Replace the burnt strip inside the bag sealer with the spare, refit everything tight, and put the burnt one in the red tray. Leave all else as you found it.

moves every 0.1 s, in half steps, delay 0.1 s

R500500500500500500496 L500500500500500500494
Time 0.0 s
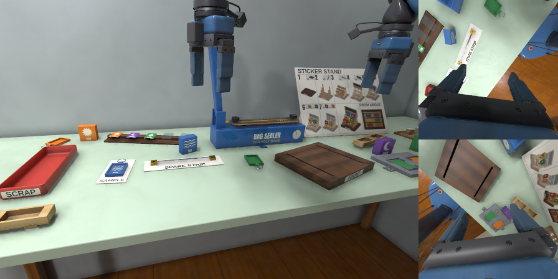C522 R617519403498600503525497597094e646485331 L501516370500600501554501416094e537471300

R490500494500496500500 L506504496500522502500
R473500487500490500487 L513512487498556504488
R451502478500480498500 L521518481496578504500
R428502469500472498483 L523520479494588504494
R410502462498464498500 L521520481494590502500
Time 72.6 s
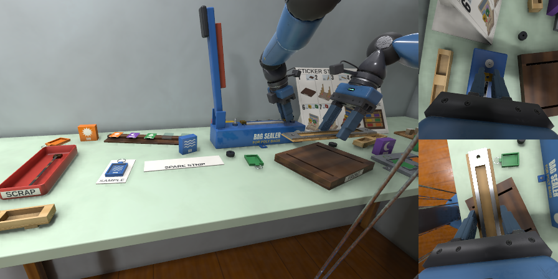C522 R583546384459591489475500597053e656487328 L576554447541590511525500403019e547470367

L500508500
L500506500
hold
L500502498
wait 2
L500502498500500500513
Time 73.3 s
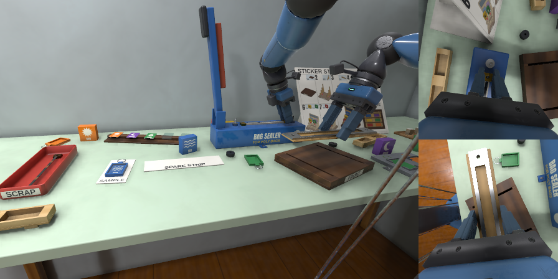C522 R583546384459591489475500597053e656487328 L576556447541591511526500403019e547469368

L500500498500500500517
hold
hold
hold
L502496498
L500478498
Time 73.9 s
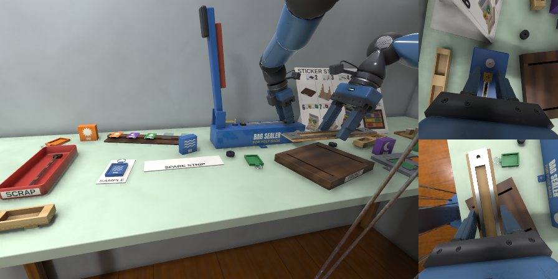C522 R583546384459591489475500597053e656487328 L576556447541591511526500403036e547469367

L494460496500502502500
L471456477500504508500
R500498500 L446462457501508516504
R494498508 L421474436501512522500
R489498517 L402484423501514526507
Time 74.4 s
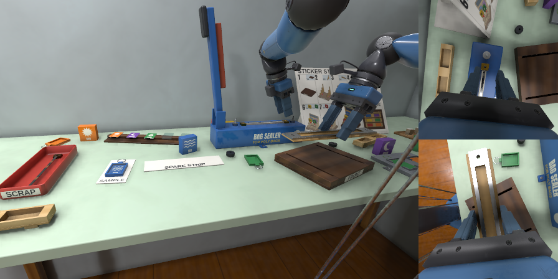C522 R583546384459591489475500597053e656487328 L570547442535593510522502403036e546476357

R481500529 L392496415499516530500
R474500541 L388504415498518532509
R469500556 L390518415495518530500
R463500566 L392530417495518530503
R459500572 L394540417496518532500
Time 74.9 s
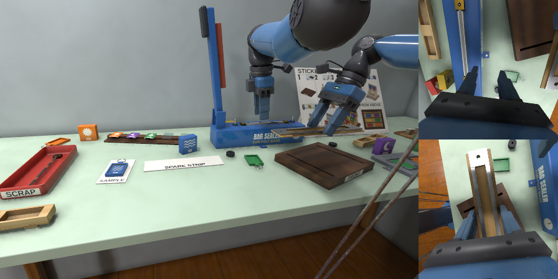C522 R577547393459591489475500597053e649488337 L542546419511599506506506400045e542485336

R457500572 L398546421495518530500
R457500572 L411548430493516526500
R457500572 L429544443493512522500
R459500572 L456542466497506514500
R463500566 L481536487
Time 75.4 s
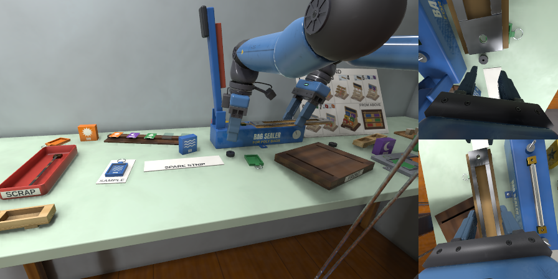C522 R565547413459591489475500597053e636486355 L517558400487599502491501400048e541488322

R469498556 L496522496
R476498543
R483498529
R491498518
R496498508
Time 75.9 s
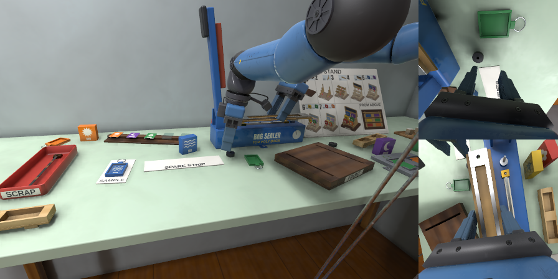C522 R557547427459591489475500597053e627480369 L514563398484599502490500400048e541488321

hold
R500500500
hold
hold
hold
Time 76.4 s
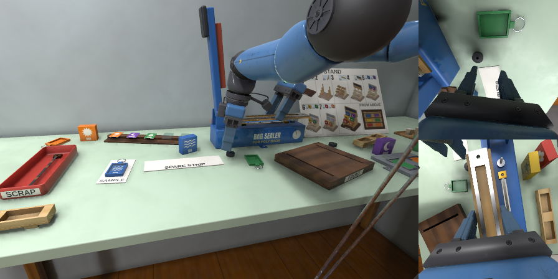C522 R557548429459591489475500597053e626480370 L515563398484599502490500400048e541488321

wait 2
R498500508
R495500518
R493500528
R490502537500502500500
R490504537
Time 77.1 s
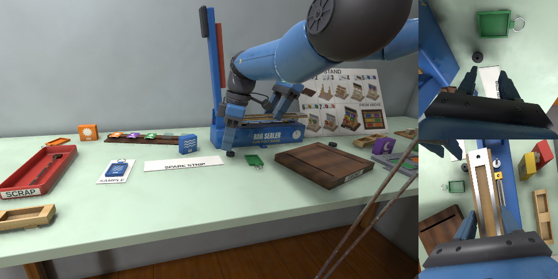C522 R556548432459591489475500597053e624478374 L515563398484599502490500400048e541488321

R492502534
R493500526
R495500516
R498500506
hold
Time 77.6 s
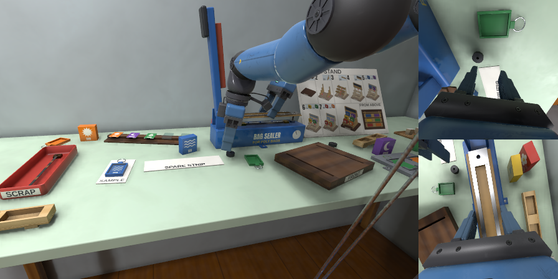C522 R553549440459591489476500597053e619472382 L514563398484599502490500400048e541488321

hold
hold
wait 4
R500500500
R500504500500498500500
R500506500
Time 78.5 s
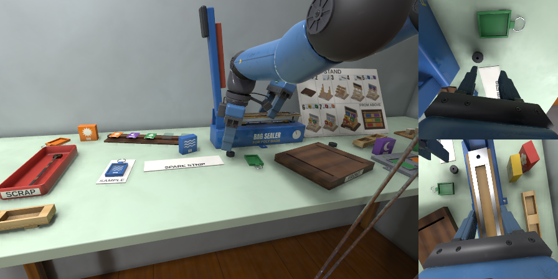C522 R553549440459591489476500597053e619472383 L515563398484599502490500400048e541488321

R500506502
R502510500
R502512500
R500514498
R500514500
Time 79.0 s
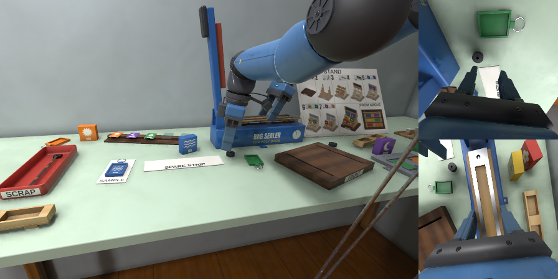C522 R553553441459591489475500597053e618470385 L515563398484599502490500400048e541488321

R500514500
R500510500
hold
hold
R500500500500500500511
R500500500500500500515
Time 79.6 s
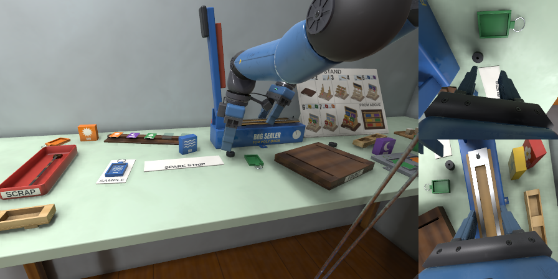C522 R553555441459591489475500597053e617469386 L515563398484599502490500400048e541488321

hold
hold
hold
R502496498 L500500502
R502480498 L509506516
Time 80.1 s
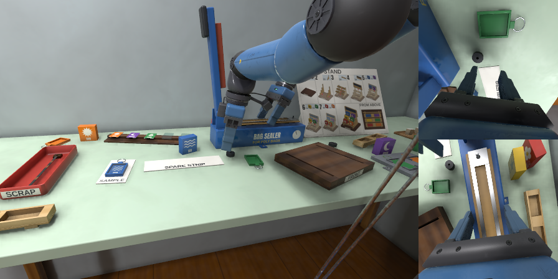C522 R553555441459591489475500597068e617469386 L514563398484599502490500400048e541488321

R506466498502498500500 L520512531
R526458497504492496500 L520512535
R554458491508486492495 L517510529500502500500
R582466488511478487500 L511504516
R601478483515470483491 L504500504
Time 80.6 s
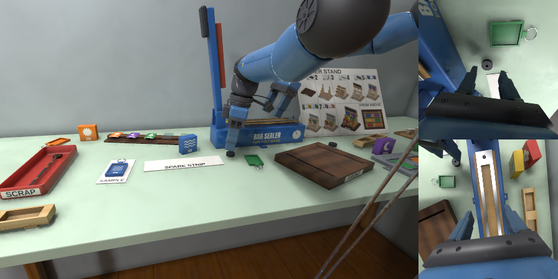C522 R559546440463592490469498595068e623475379 L518566405484599501489500401048e541487328

R613492481515466481500
R619508478515466481497
R619524480513464479500
R617540482511464477496
R611554485511464477500
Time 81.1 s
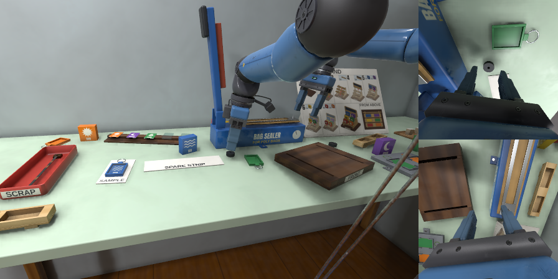C522 R593547434483598496439493579052e637484363 L519566405484599502489500401048e541487328

R599562485509464480500
R581564486507470482500
R562560489505478486500
R534546494504488492500
R512532497500496496500
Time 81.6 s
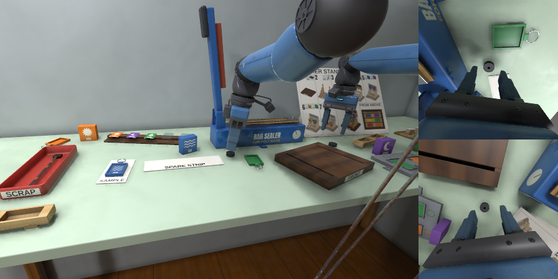C522 R615563431499600500419499559052e641486358 L519566405484599502489500401048e541487328

R502516500
R500506500
hold
hold
hold
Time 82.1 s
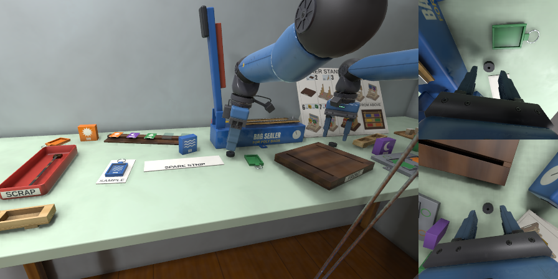C522 R616566431500600500419500559052e641486358 L519566406484599502489500401048e541487328

hold
hold
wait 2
L498500500
hold
hold
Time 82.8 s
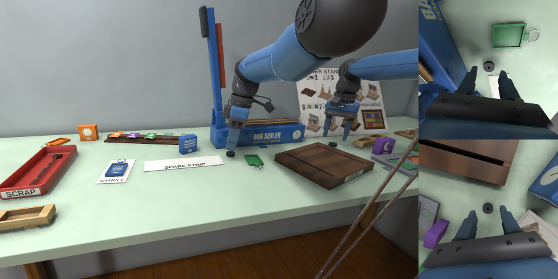C522 R616566431500600500419500559052e641486358 L519566406484599502489500401048e541487328

hold
R500508500502510500493 L500508500500488500496
R500518500502522500490 L502518500500476500494
R502524498500522500500 L502522498500478500500
R502524500500516500500 L500524498500484500500
R500524500 L500522500
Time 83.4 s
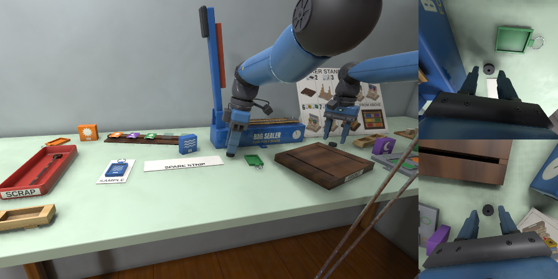C522 R616570431500600500427500569042e641486359 L519570405484599499503500400042e540486331

R500520500 L500518500
R500510500 L500512498
hold
hold
R500500498500500500476 L500498500500500500476
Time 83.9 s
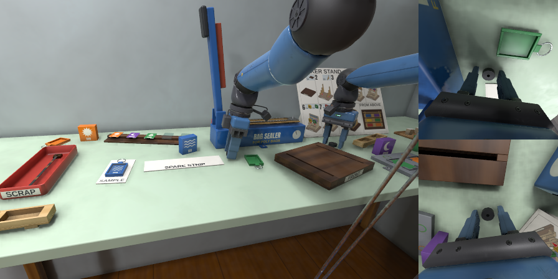C522 R616574431500600500429500570042e640485361 L519573405484599499505500400042e540486332

hold
hold
hold
hold
hold
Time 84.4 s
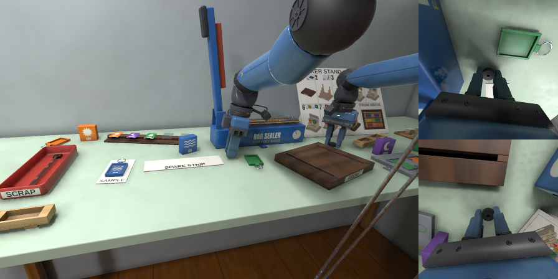C522 R616574431500600500429500570026e640485360 L519573405484599499505500400026e540486332

L500500500500500500492
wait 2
R500484500 L500486500
R498468500500498500500 L502470500500498500490
R492460504500484500500 L502458504500494500500
R484456509500464500500 L505450512500488500500
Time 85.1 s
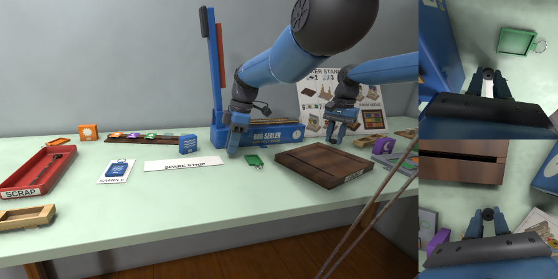C522 R616569431500600500427500569026e641486359 L519569406484599499506500400026e540486331

R475462511500442500500 L511444521500474500500
R469470516500424500500 L519440529500460500500
R467474518500414500500 L528432535498450500500
R465476518500412500500 L532426541498442500500
R465478516500414500500 L523434557500436500500
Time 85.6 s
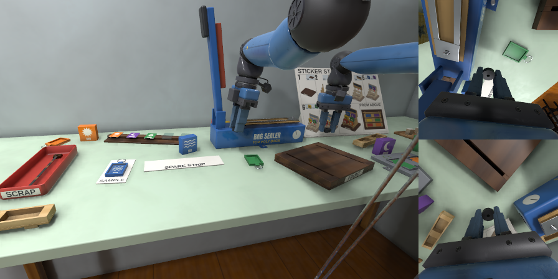C522 R608560435500600501401500510026e639485362 L524552413485599494540500408026e541485336

R465476516500414500500 L509450572500436500500
R465476518500414500500 L497470572500446500500
R465476516498414500500 L491486563500458500500
R463476516500412500500 L492498542502472500500
R465476516500412500500 L497504524502484500500
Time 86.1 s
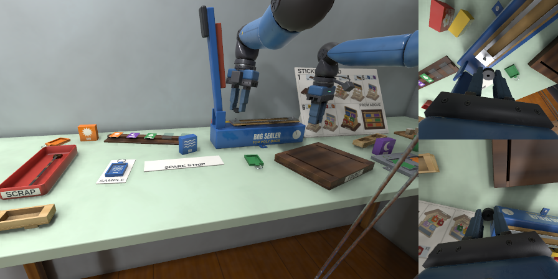C522 R598554439499600500425499434026e634482368 L525542430490599487579500438026e539476357

R467474514500412500500 L500504508
R465474516500414500500 L500500502
R465476516500414500500
R465476516500412500500
R465476518500414500500
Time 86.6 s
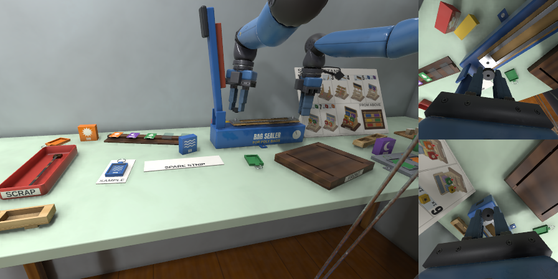C522 R587546444500600499507499400026e627478376 L525543432491599487581500442026e538474361

R467478518500418500500
R473486511500434502500
R482496507502454502500
R492502502502476500500
hold
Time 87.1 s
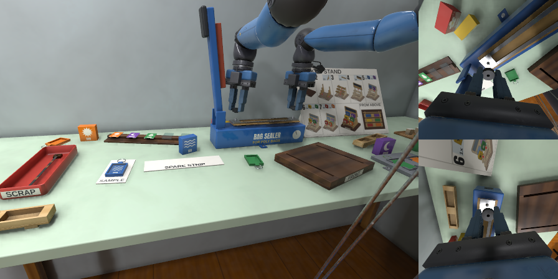C522 R581544447500600500556500417026e623475380 L525543432491599487581500442026e538474361

R500498500
hold
hold
hold
R500500500
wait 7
R506504504 L500504502
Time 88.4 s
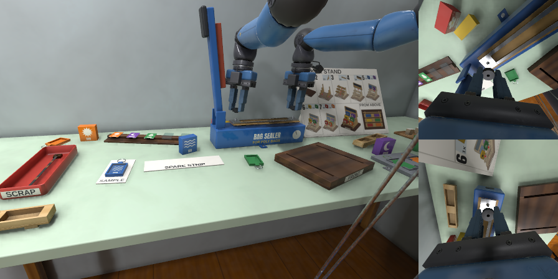C522 R581544447500600500556500417026e623474380 L525543432491599487581500442026e538474361

R510510506 L500510506
R506512504 L500512506
R502514500 L500512504
R500514500 L500514500
R500512498 L500514498
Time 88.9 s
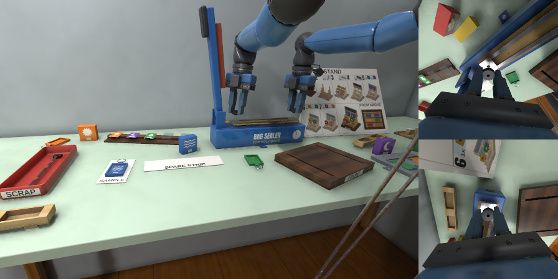C522 R582547448500600500556500417026e623474380 L525546433491599487581500442026e538473363

R500510500 L500512500
R500512498 L500510500
R500510500 L500510500
R500508500 L500510500
R502510500 L500510500
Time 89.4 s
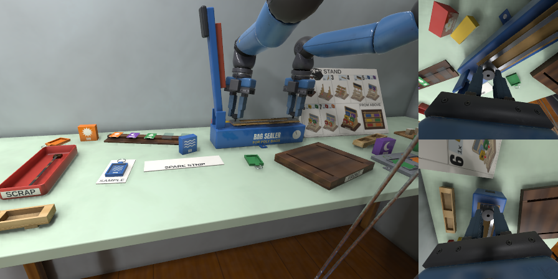C522 R582550448500600500556500417026e622474381 L525549433491599487581500442026e538472364

R500510502 L500514500
L500512500
R500504500498500500490
hold
hold
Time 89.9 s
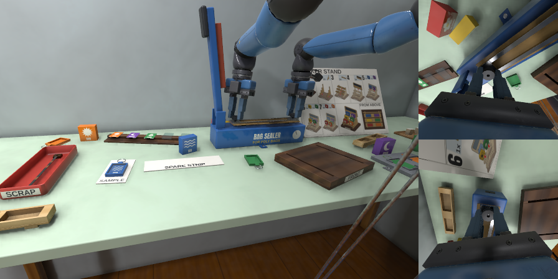C522 R582551448500600500556500417025e622473382 L525551433491599487581500442026e538472364

hold
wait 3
R500504500498548500500 L500504502500538500500
R500502500498598500500 L500504502500578498500
R500502500498616500500 L502504502500592498500
R500502500498618500500 L502502502498594500500
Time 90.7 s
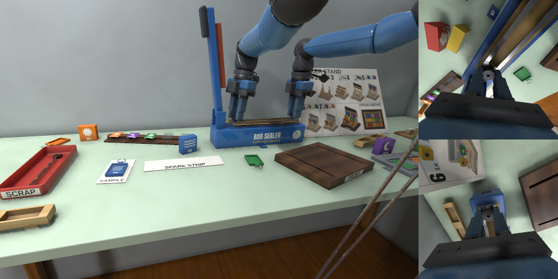C522 R582551448500600500502500400025e622473381 L524551433486599493548500412026e539474360

R500502500498618500500 L502502502492602496500
R500500500500618502500 L502502502486608495500
R500500502500618502500 L502502500482612495500
R500500502498618502500 L500500500480614495500
R500500502500616502500 L500500500478612495500
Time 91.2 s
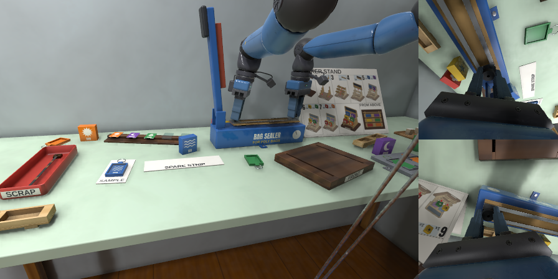C522 R582551448500600500411500454025e622474381 L525551433485599498451491413026e540477357

R502500502500616502500 L500500500478612497500
R502500502500618502500 L500500500480612499500
R502500502500618502500 L500500500480612499500
R502500502500616500500 L500500500480612499500
R502500502500616500500 L500500500480612499500
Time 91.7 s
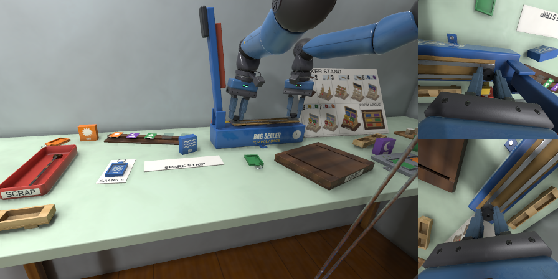C522 R582551448500600500419500559025e622473381 L525551433486599497401486503026e540476357

R504500502502618500500 L500500500482612499500
R504500502500610500513 L500500500484604499512
R504500502500574500500 L500500500488570499500
R504500502502534500500 L500500500494532500500
R502500500500512500500 L500498500498510500500
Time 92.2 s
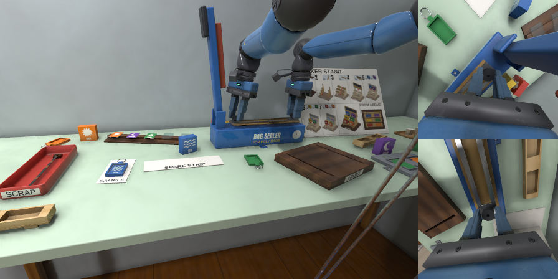C522 R582551448500600500485500599038e622473381 L525551433485599496430492571035e540476358

hold
R500498500 L500500500
hold
hold
hold
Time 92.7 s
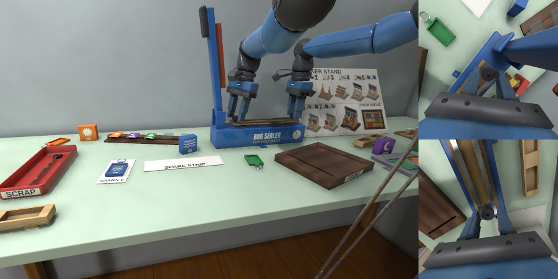C522 R582551448500600500486500599038e622473382 L525551433485599496431492571038e540476358

hold
R500500500500450500500 L500500500508454502500
R500500500500400500500 L500500500514406503500
R500500500500384500500 L500500500516390505500
R500500498500384500500 L500498500518390505500
R500500498500384500500 L500500498518388505500
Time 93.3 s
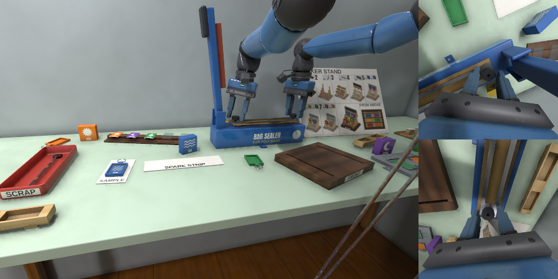C522 R582551448500600500426500567038e622473381 L525551434484599496402485513038e540476358

R500500500500384500500 L500500498518388503500
R500500500500384500500 L500498500518388503500
R500498500500384500500 L500500500516388503500
R500498500500382500500 L500500500516388505500
R500500500500382500500 L500500500516388505500
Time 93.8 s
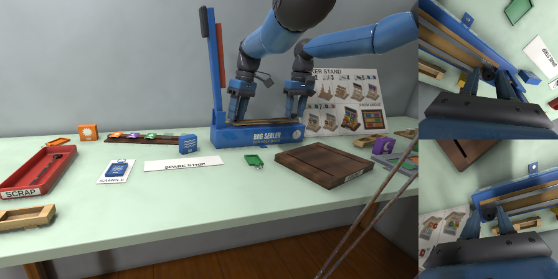C522 R582551448500600500407500463038e622473381 L525551434485599496443488419038e540476358

R500500498500384500500 L502500498518388503500
R500500498500384500500 L500498500518388503500
R500500498500384500500 L500500498516388505500
R500498500500384500500 L500498500516388505500
R500498500500382500500 L500500500518388505500
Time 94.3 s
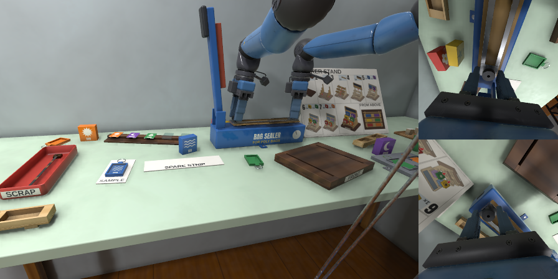C522 R582551448500600500480500402038e622473381 L525551433485599496534501406038e540476358

R500500500500390500480 L500500500516396505480
R500500500500426500500 L500500500510430504500
R500500500500466500500 L500498500506468502500
L500500498502490500500
R500498500500506500500 L500500500500506500500
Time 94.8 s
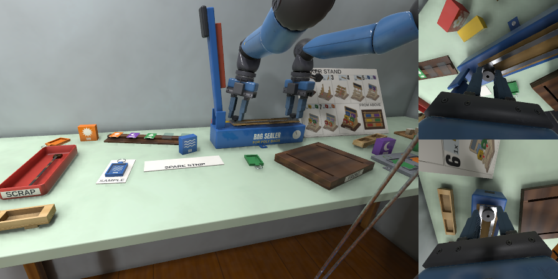C522 R582552448500600499556499417030e622473382 L525551434485599496589511456027e540476358

R502498500500550500500 L500500500494546498500
R500498500500594500500 L500500500486590497500
R500498500500612500500 L500498500484608497500
R500498500500616500500 L500498500484612495500
R500498500500618500500 L500498500482612495500
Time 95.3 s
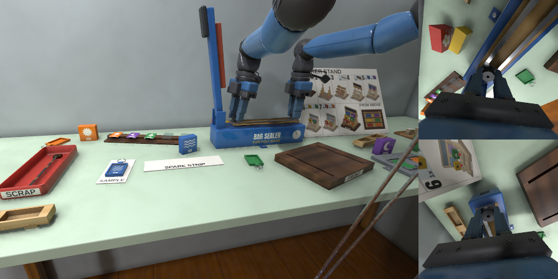C522 R582552448500600499502499400027e622473382 L525551433484599496553505415027e540476358

R500498500500618500500 L498498500480612495500
R500498502500616500500 L498498500480612495500
R500498502500616500500 L498498500480612497500
R502498502500616500500 L500500500480612497500
R502498502500616500500 L500500500480612497500
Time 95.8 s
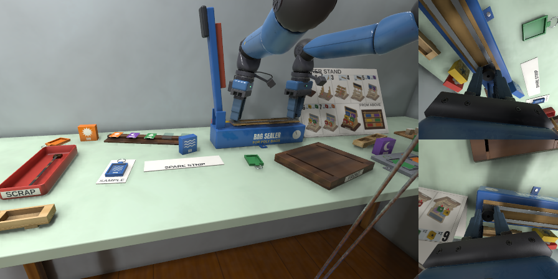C522 R582552448499600500411500454027e622474381 L525551433485599498451490413027e540476357

R502498502500618500500 L500500500480612497500
R502498502500618500500 L500500500480612499500
R502498502500616500500 L500500500480612501500
R502498502500616500500 L500500502482612501500
R504496502500618500500 L500500502482612499500
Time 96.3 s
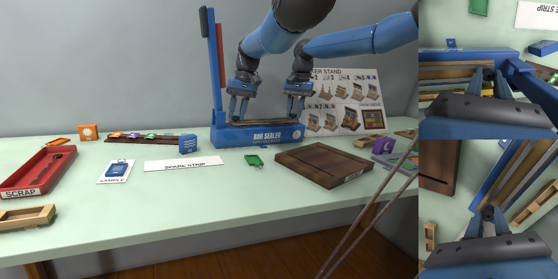C522 R582552448500600500419500559027e622474381 L525551433486599497401486502027e540476357

R504496502500610500511 L500500502484604499511
R504496502500574500500 L500500502490570498500
R504496502500534500500 L500498502496534498500
R504496500500512500500
R502500498 L502498502500502500500
